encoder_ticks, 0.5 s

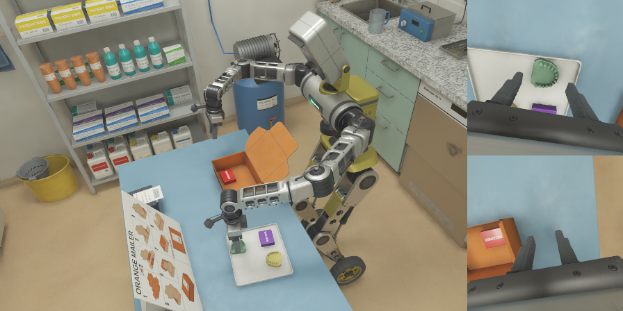R joints 89 44 -80 96 83 -93 -129, 505 -205 142, 17 0 -99, 0 -100 0, 35. L joints 92 37 -103 56 -82 81 5, 576 317 58, 0 0 -100, -23 -97 0, 74. Torso joints 398. Base. Camera 708 1111 1165, -16 -73 -66, -95 30 -11
3062,2550,1136,3136,2987,989,576,35,3097,2473,878,2688,1114,2973,2101,74,398,0,0,2048

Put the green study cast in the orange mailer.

3062,2550,1136,3137,2987,989,576,35,3050,2458,875,2658,1107,2931,2101,71,398,0,0,2048
